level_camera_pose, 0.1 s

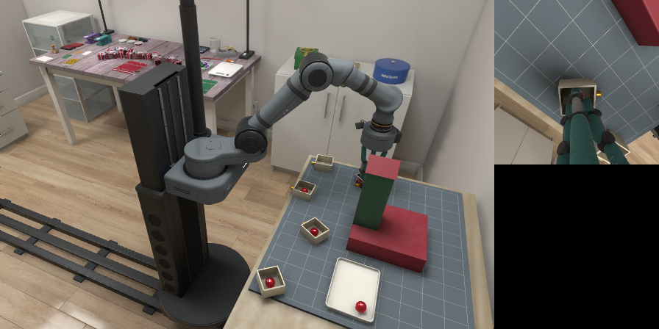R 420 760 929, 0 100 1, -40 1 -92, 20. Base. Camera 804, 0 61 79, 100 0 0
R605690482500600501460501408020 B500500500

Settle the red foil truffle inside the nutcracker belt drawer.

R605690482500600501477501403020
